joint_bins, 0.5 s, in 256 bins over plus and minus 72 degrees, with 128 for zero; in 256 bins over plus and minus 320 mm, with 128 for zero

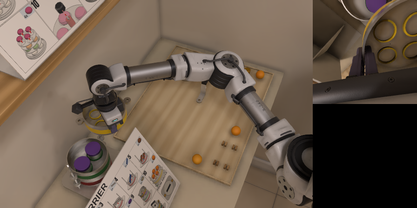R joints 36 104 -83 83 -77 98 -10, 800 70 1091, 0 0 -100, 86 -51 0, 4. Torso joints 687. Base. Camera 329 495 1954, 36 -52 -78, -85 -52 -5

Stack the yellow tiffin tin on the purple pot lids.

113 122 125 122 122 126 80 0 128 128 128 128
